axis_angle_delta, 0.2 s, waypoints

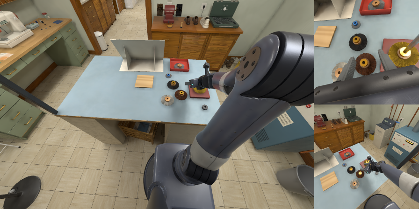R 542 -33 991, 65 28 -71, 38 -93 -1, 58. Base. Head 4 56. Camera 11 158 1492, 56 4 -83, 7 -100 0

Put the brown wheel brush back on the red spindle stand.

position: -0.5 2.8 -3.9; rotation: 0.69 0.43 0.59 0.1
base: 0.0 0.0 0.0
head: -0.1 -0.1
